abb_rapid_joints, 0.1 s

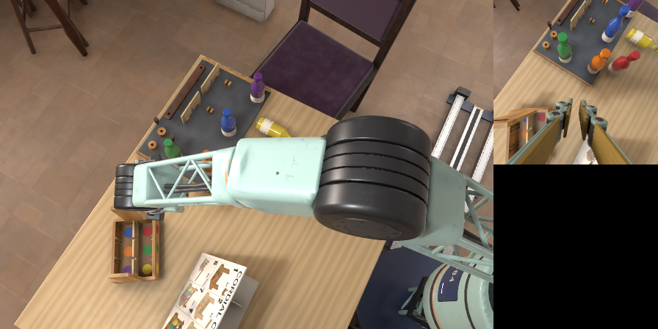R joints -18 50 85 -16 46 -86, 899 211 188, 6 -19 -98, -90 -43 3, 17. Torso joints 176. Base. Camera 585 357 1276, 17 -28 -94, -86 -51 0
MoveAbsJ [-18.0,50.5,84.9,-16.4,46.0,-85.8], vmax, fine, tool0;
g_MoveTo 17.0;
Set_torso [175.7];
Set_base [0.0,0.0,0.0];

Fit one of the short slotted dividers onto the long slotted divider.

MoveAbsJ [-16.5,50.3,84.5,-22.3,48.8,-80.6], vmax, fine, tool0;
